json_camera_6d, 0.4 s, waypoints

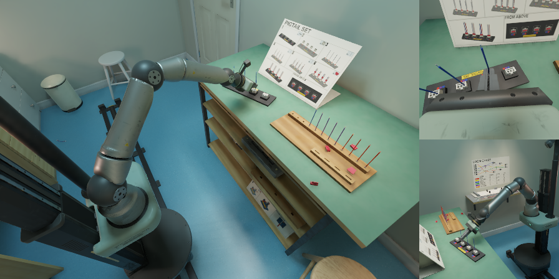R 231 -281 1019, 72 -4 70, 57 60 -56, 2. Base. Camera 697, -8 -63 -77
{"arm": {"position": [0.231, -0.281, 1.019], "rotation": [0.400, -0.796, -0.454, 0.571, 0.604, -0.556], "gripper": 0.002}, "base": [0.000, 0.000, 0.000]}

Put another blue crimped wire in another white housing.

{"arm": {"position": [0.232, -0.269, 1.034], "rotation": [0.400, -0.796, -0.454, 0.571, 0.604, -0.556], "gripper": 0.000}, "base": [0.000, 0.000, 0.000]}
